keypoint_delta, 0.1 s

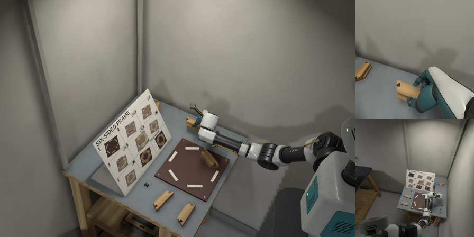R 190 1309 1309, -42 87 25, 49 -2 87, 16, tips 15 24 124, 15 66 125, 7 44 66, -10 40 59, -21 40 54. Base. Camera 1390, 5 70 71, 100 -7 0

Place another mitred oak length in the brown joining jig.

R501474468497495510479494487t501517496i502484495m500500497r500501498l500500499 B500500500
